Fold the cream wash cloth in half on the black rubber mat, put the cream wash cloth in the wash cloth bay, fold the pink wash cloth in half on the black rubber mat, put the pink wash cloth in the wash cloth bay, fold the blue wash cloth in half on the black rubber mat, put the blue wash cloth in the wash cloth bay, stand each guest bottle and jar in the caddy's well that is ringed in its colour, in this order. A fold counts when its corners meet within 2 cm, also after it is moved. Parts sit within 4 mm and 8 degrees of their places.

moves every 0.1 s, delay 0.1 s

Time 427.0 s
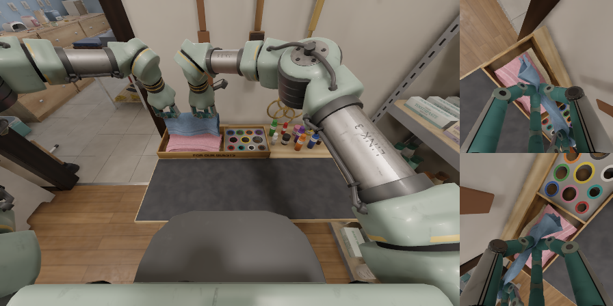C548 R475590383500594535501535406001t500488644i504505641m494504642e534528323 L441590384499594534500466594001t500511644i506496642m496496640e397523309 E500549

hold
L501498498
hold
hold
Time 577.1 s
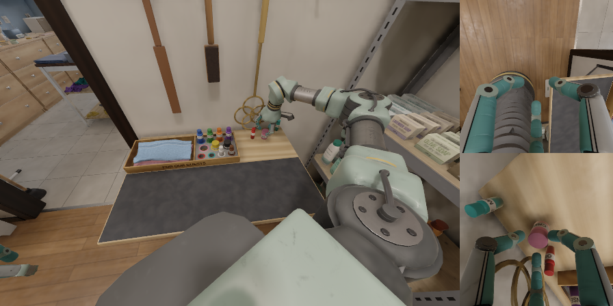C546 R548623411497597522423512437043t500470647i526515647m475515647e591556341 L386600260489598514442482580048t500532647i527484647m472484647e367529188 E464546

R500509499
R500505499
hold
hold
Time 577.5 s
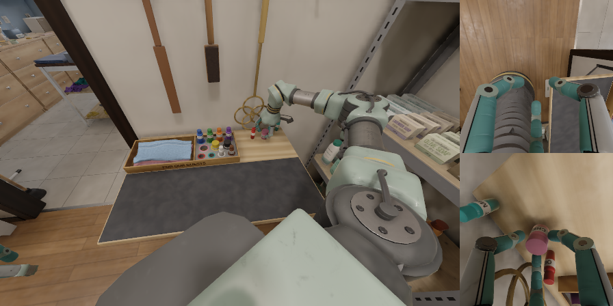C546 R548625411497597522423512437043t500470647i526515647m475515647e591557341 L386600260489598514442482580048t500532647i527484647m472484647e366529188 E464546

Rt500504500i495497500m505497500
Rt500505500
Rt500505500i495497500m505496500
Rt500505500i494497499m506496499
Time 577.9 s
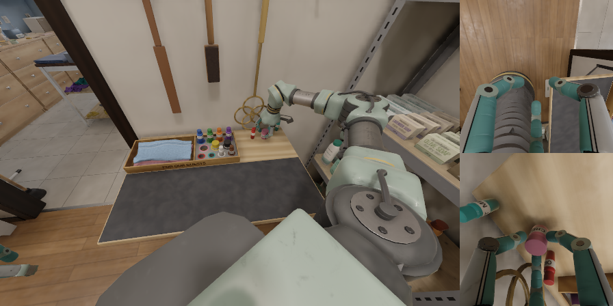C546 R548625411497597522423512437034t500475647i522513647m479513647e591557341 L386600260489598514442482580048t500532647i527484647m472484647e367529188 E464546

Rt500505500i494497499m506496499
Rt500503499i496497498m505497498
Rt500506497i492495496m509495496
Rt500509496i488493494m513493494
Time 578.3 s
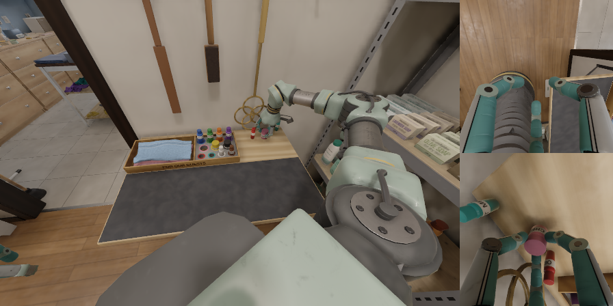C546 R548625411497597522423512437031t500476647i521512647m480512647e591557341 L386600260489598514442482580048t500532647i527484647m472484647e367529188 E464546

Rt500509496m512493494
hold
hold
hold
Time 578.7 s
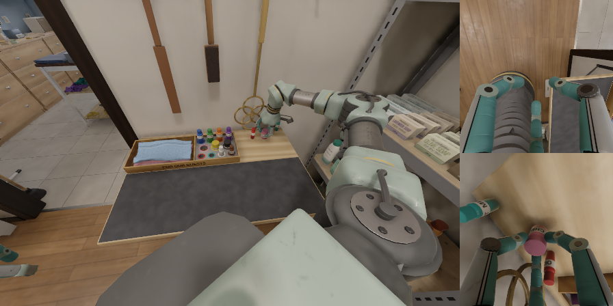C546 R548625411497597522423512437030t500476646i520511647m481511647e591557341 L386600260489598514442482580048t500532647i527484647m472484647e367529188 E464546

R500495499
R500491499
R500487499
R500484498
R500482498
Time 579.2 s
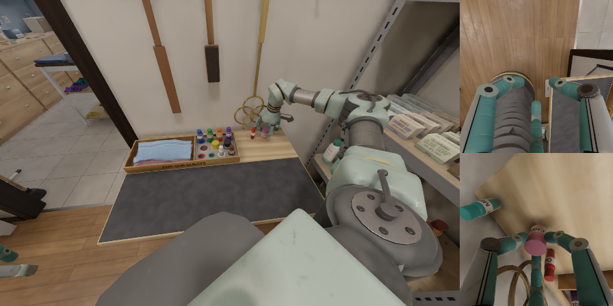C546 R548623411497597522423512437030t500476646i520511647m481511647e591556341 L386600260489598514442482580048t500532647i527484647m472484647e367529188 E464546

R500480498
R499478499
R499477499
R497476498
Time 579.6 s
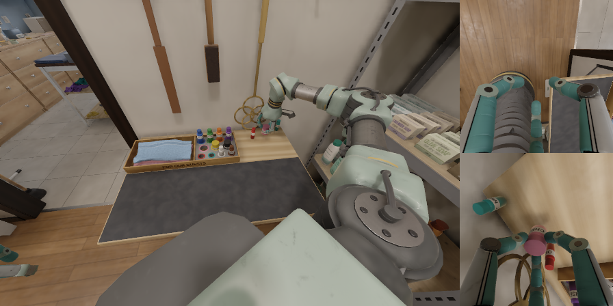C546 R548617411497597522423512437030t500476646i520511647m481511647e592554341 L386600260489598514442482580048t500532647i527484647m472484647e366529188 E464546

R495475497
R493474496
R490474495
R486475494
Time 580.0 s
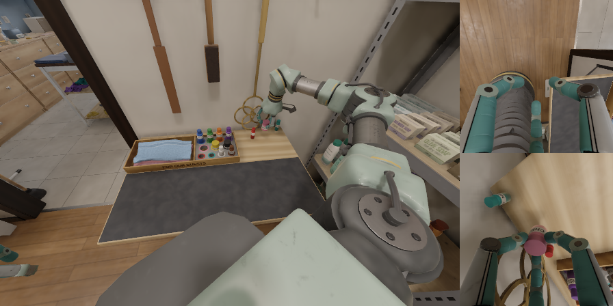C546 R546609410497597522423512437030t500476646i520511647m481511647e592552341 L386600260489598514442482580048t500532647i527484647m472484647e366529188 E464546

R483476493
R479478492
R476480491
R474483490499501500500
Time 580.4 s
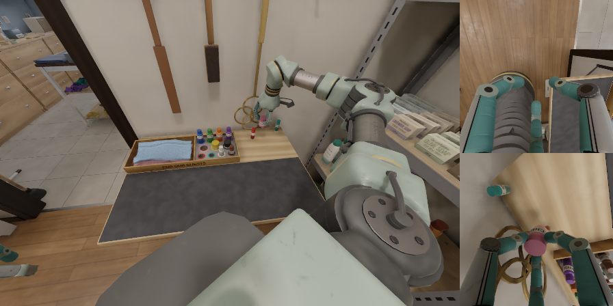C546 R540603408497597522423512437030t500476646i520511647m481511647e589550343 L386600260489598514442482580048t500532647i527484647m472484647e367529188 E464546

R472486489
R470489488
R469491487e482492509
R468493487
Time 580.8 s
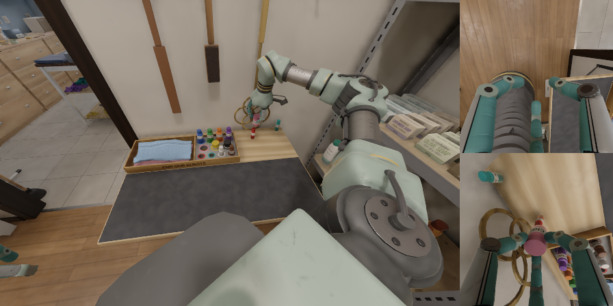C546 R531599405497598522423512438030t500476646i520511647m481511647e585548345 L386600260489598514442482580048t500532647i527484647m472484647e367529188 E464546

R467495487
R467496487500501500500
R467498487
R467498487499501500500
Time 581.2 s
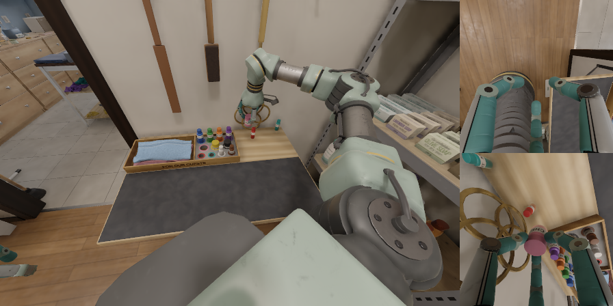C546 R518595396497598522423512437030t500476646i520511647m481511647e577543343 L385597254489598514442482579048t500532647i527484647m472484647e366526181 E464546

R466499487
R466499486
R466499486
R466498486500501501500
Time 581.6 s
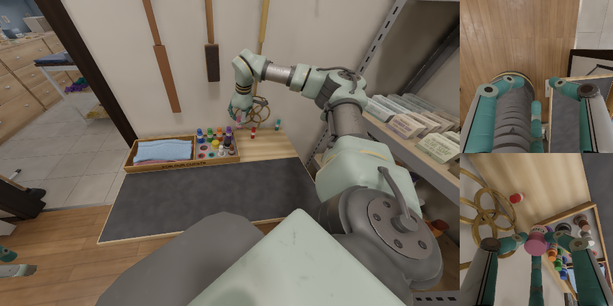C546 R508595392498598521423511438030t500476646i520511647m481511647e571542345 L385597254489598514442482579048t500532647i527484647m472484647e366526181 E464546

R466498487
R466498487
R467498487
R467498487499501500500
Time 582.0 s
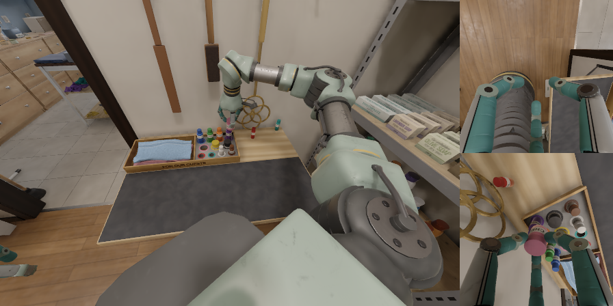C546 R497595388497598521422511438030t500476646i520511647m481511647e563542348 L385597254489598514442482579048t500532647i527484647m472484647e366526181 E464546

R468499487
R468499488
R469500488
R470501488
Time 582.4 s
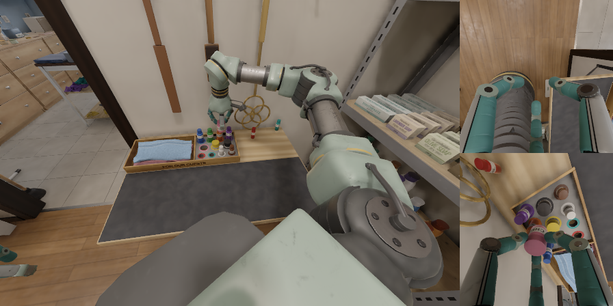C546 R487595384498598520421510439030t500476646i520511647m481511647e555542349 L385597254489598514442482579048t500532647i527484647m472484647e366526181 E464546

R471503488
R472505489
R473508490500501501500
R476510491
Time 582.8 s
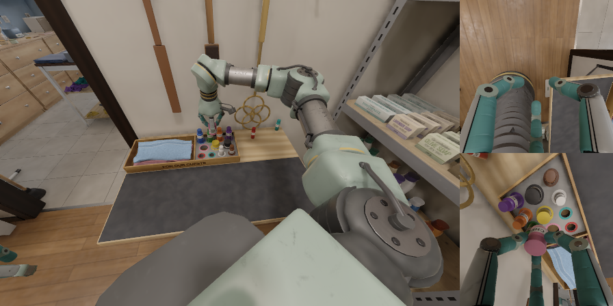C546 R477597381497598520421510439030t500476646i520511647m481511647e547543350 L385597254489598514442482579048t500532647i527484647m472484647e366526181 E464546

R478513491
R481515492
R484517493500500500500
R488518494
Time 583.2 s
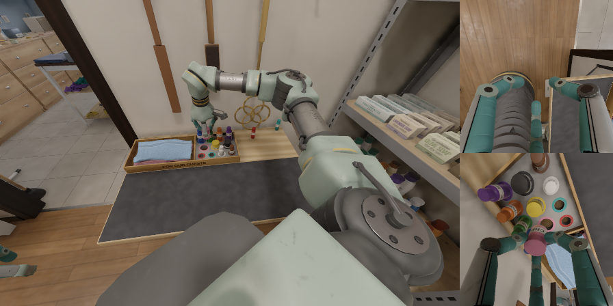C546 R474607385497598520420510441030t500476646i520511647m481511647e544550356 L387602262489598514443482580048t500532647i527484647m472484647e367531189 E464546

R491519495
R494518497
R495518498
R498516498
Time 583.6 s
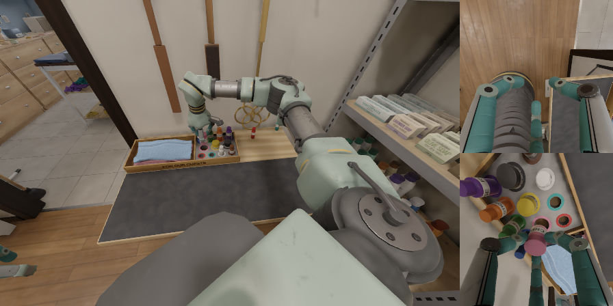C546 R468608378497598519421510440030t500476646i520511647m481511647e539549351 L385597254489598514442482579048t500532647i527484647m472484647e366526181 E464546

R499515499
R500513499
R500511499
R501508499
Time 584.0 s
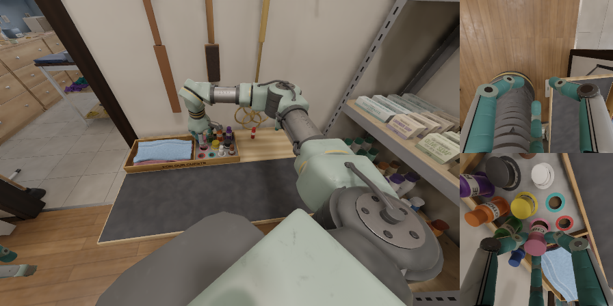C546 R470618384498598520420510441030t500476646i520511647m481511647e541557356 L387602262489598514443482580048t500532647i527484647m472484647e367531189 E464546

hold
hold
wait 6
R502498500
R502499501
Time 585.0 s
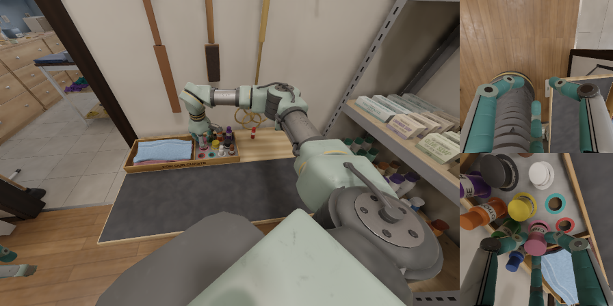C546 R468614377497598519421510440030t500476646i520511647m481511647e538553351 L385597254489598514442482579048t500532647i527484647m472484647e366526181 E464546

hold
R501500500
R501501500
R501502499
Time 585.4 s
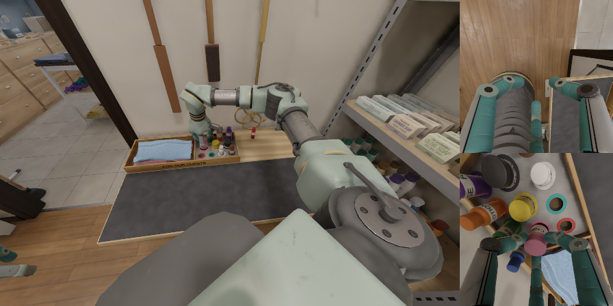C546 R468615378497598519421510440030t500476646i520511647m481511647e538553351 L385597254489598514442482579048t500532647i527484647m472484647e366526181 E464546

R501503499
R501504499
R501506499
R501507500
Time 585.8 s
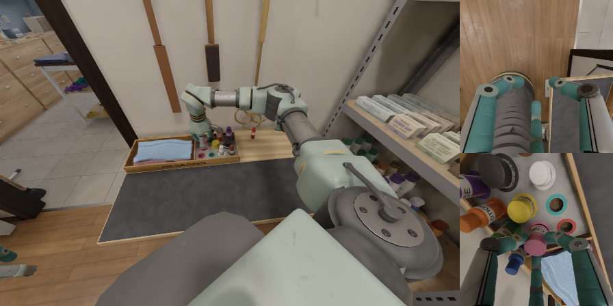C546 R468616378497598519421510440030t500476646i520511647m481511647e538554351 L385597254489598514442482579048t500532647i527484647m472484647e366526181 E464546

R501508499
R501508500
R501507499
R500505500
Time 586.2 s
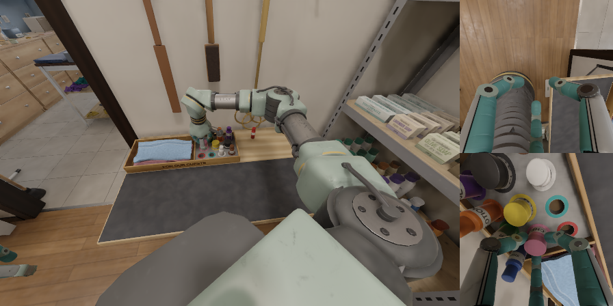C546 R471624385498598519420510441030t500476646i520511647m481511647e541561356 L387602262489598514443482580048t500532647i527484647m472484647e367531189 E464546

R500504499
hold
R501501499
hold
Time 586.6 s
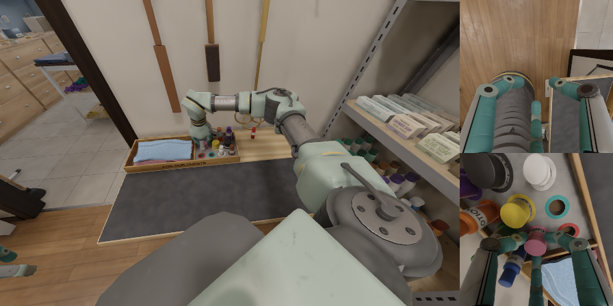C546 R468620378497598519421510440030t500476646i520511647m481511647e538557350 L385597254489598514442482579048t500532647i527484647m472484647e366526181 E464546

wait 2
Rt500504499i494497498m505497498
Rt500501500i499500500m501500500
Rt500498500i501501500m499501500
Rt500497500i502501500m498501500
Rt500496499i503502499m497501499
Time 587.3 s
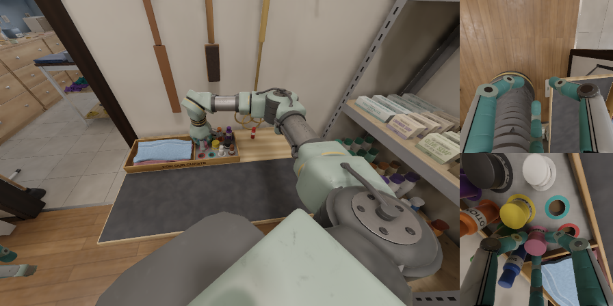C546 R468621378497598519421510440034t500475647i522512647m479512647e538557350 L385597254489598514442482579048t500532647i527484647m472484647e366526181 E464546

Rt500496500i504502500m495503500
Rt500498500m496502500
Ri502501500
hold
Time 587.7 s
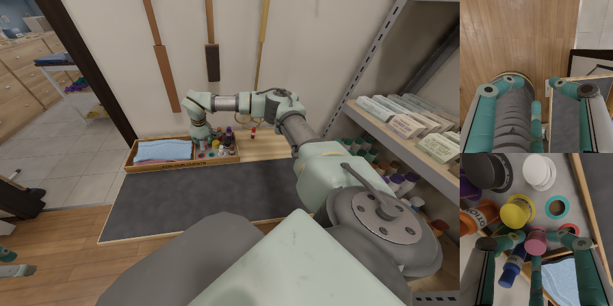C546 R468620378497598519421510440042t500471646i525514647m475515647e538557350 L385597254489598514442482579048t500532647i527484647m472484647e366526181 E464546

hold
R501494499
R501489499
R501482499
R502478500
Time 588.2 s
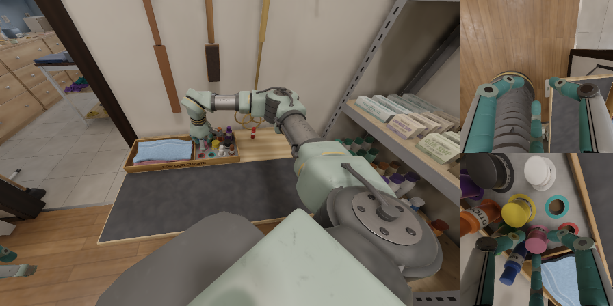C546 R471623385498598519420510441043t500471647i525515647m474515647e541560356 L387602262489598514443482580048t500532647i527484647m472484647e367531189 E464546

R503474500
R505471501
R509470502
R513469505t500501500i499499500m502499499
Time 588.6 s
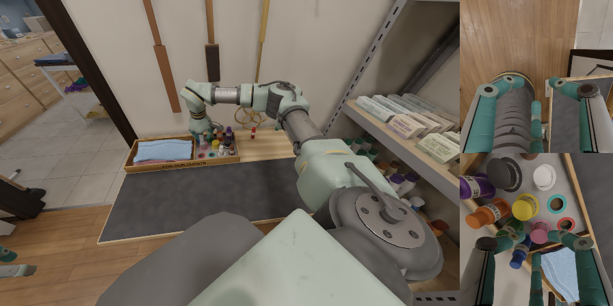C546 R469610378497598520421510440043t500471647i525515647m474515647e539551351 L385597254489598514442482579048t500532647i527484647m472484647e366526181 E464546

R519471507501500500500i499500500m501500500
R525473510m502499500
R532478512502501500500t500504499i495497498m506497498
R536483513t500501500i499499500m501499500
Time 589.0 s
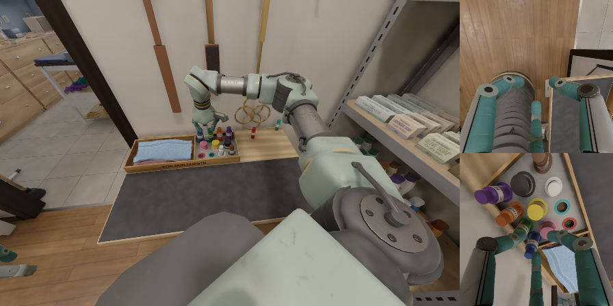C546 R475602381497598521421510440039t500472646i524514646m477514647e545546351 L385597254489598514442482579048t500532647i527484647m472484647e366526181 E464546

R539488515502500500500t500504499i495497498m505497498
R541492516502500500500t500499501i501501501m499501501
R542495516502500500500t500503499i497498499m503498499
R543497516503500501500t500500501i501500501m499501501
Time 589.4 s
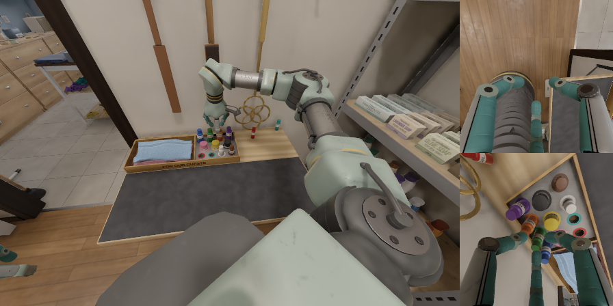C546 R488599386497597523421512440034t500474646i522513646m479512646e556545349 L385597254489598514442482579048t500532647i527484647m472484647e366526181 E464546

R544498517t500503499i497498499m503498499
R544498517503500501500t500500501i500500501m499500501
R544499517t500502499i497499499m503498499
R543499516503500500500t500500501i500500501m499500501
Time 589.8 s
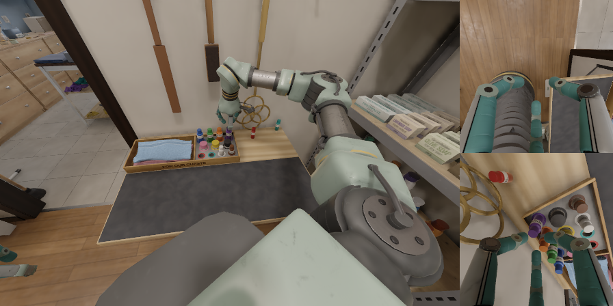C546 R501599392496597525421512441031t500476646i520512646m480511646e567545347 L385597254489598514442482579048t500532647i527484647m472484647e366526181 E464546

R542499516t500503499i497499499m503498499
R541498515503500500500t500501501i500500501m499500501
R539498515t500503499i497498499m504498499
R538499515502500500500t500499500i501500500m500501500
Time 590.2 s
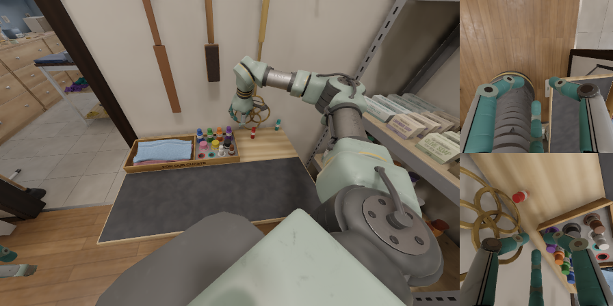C546 R514599397496596528421514441028t500478646i519511646m481511646e576546344 L385597254489598514442482579048t500532647i527484647m472484647e366526181 E464546

R536500514502500500500t500499500i500500501m500501500
R534503513502500500500t500499501i501501501m499501501e518500491
R530507511502500500500t500503499i496498499m504497499
R526512509t500499500i499500500m499500500
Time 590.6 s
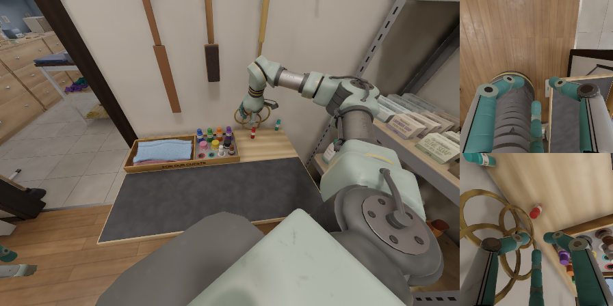C546 R525600402496595529421515441027t500478646i519511646m482511646e582547341 L385597254489598514442482579048t500532647i527484647m472484647e366526181 E464546

R518516506t500500501m499500500
R512519504501500500500t500499501i502501501
R506519501
R503517500
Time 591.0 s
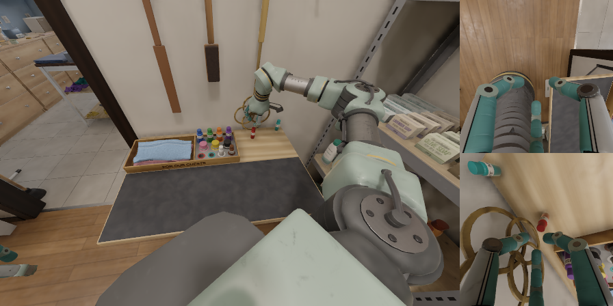C546 R532608409496595530420515442027t500478647i518511647m481511646e587552344 L386600260489598514442482580048t500532647i527484647m472484647e367529188 E464546

R501511499
hold
hold
hold
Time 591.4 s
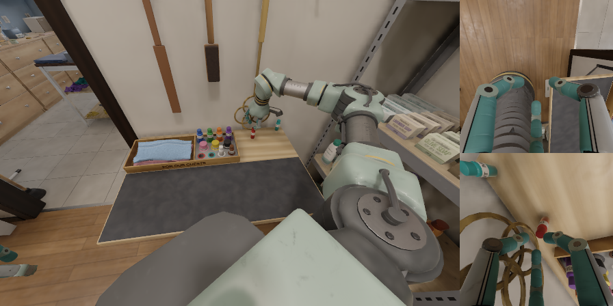C546 R529609404496595531421515441028t500478647i519511647m481511646e585550339 L385597254489598514442482579048t500532647i527484647m472484647e366526181 E464546

hold
hold
hold
R499498498
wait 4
R501502500
R502504501
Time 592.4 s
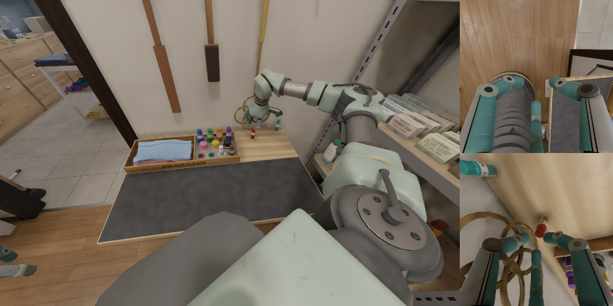C546 R529609404496595531421515441028t500478647i519511647m481511646e585550339 L385597254489598514442482579048t500532647i527484647m472484647e366526181 E464546

R502507501
R501507500
R500509499
R500511499
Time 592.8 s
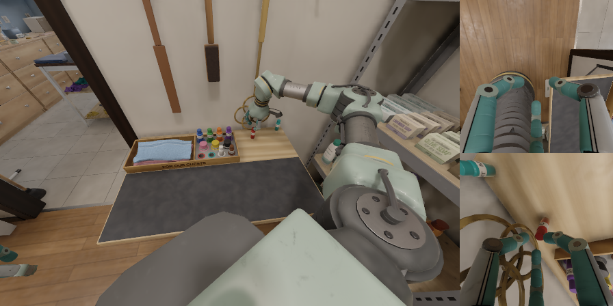C546 R530611405496595531421515441028t500478647i519511647m481511646e585551340 L385597254489598514442482579048t500532647i527484647m472484647e366526181 E464546

R500513499
R500513499
R500511499
R500509499
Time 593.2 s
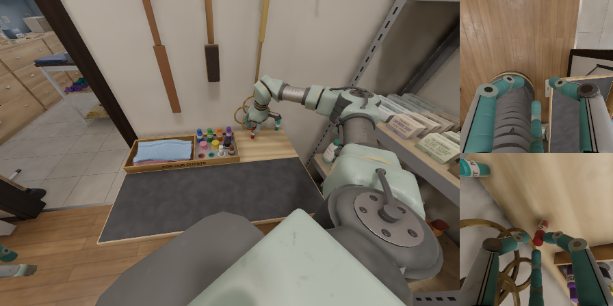C546 R530616405496595531421515441028t500478647i519511647m481511646e585553340 L385597254489598514442482579048t500532647i527484647m472484647e366526181 E464546

R501505499
hold
hold
Rt500505500i496498500m503499501
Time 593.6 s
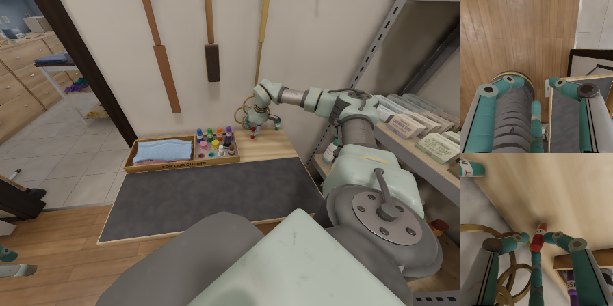C546 R530618405496595531421515441028t500478647i519511647m481511646e585554340 L385597254489598514442482579048t500532647i527484647m472484647e366526181 E464546

Ri496497500m503498501
Rt500506500i495497500m504498500
Rt500506500i495497500m505497500
Rt500506500i495497500m505497500
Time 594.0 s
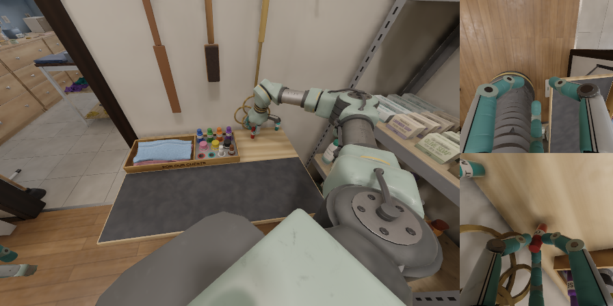C546 R530618405496595531421515441019t500483647i515509647m484509647e585554340 L385597254489598514442482579048t500532647i527484647m472484647e366526181 E464546

Rt500501499i498499499m502499499
Rt500504497i495497496m506496496
Rt500507496i491495494m510494494
Rt500510495i489494494m512493493
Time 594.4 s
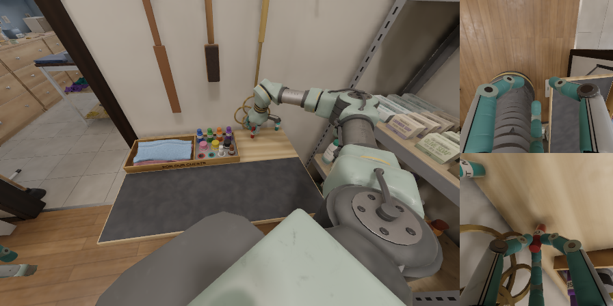C546 R532620410496595531420515442015t500485647i513507646m485509647e586556344 L386600260489598514442482580048t500532647i527484647m472484647e367529188 E464546

Rt500509496i491495496m511493494
hold
hold
R500495499
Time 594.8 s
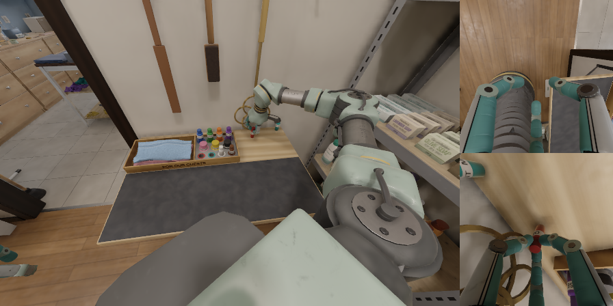C546 R530618405496595531421515441014t500485646i512507646m486509646e585554340 L385597254489598514442482579048t500532647i527484647m472484647e366526181 E464546

R500491499
R500486499
R500483499
R500481499
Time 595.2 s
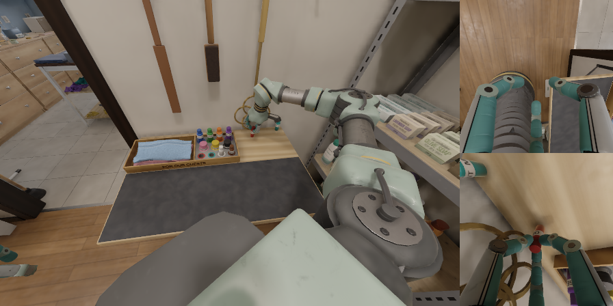C546 R530616405496595531421515441014t500485646i512507646m486509646e585553340 L385597254489598514442482579048t500532647i527484647m472484647e366526181 E464546

R500479499
R499477498m510492494
R498475498
R496474496
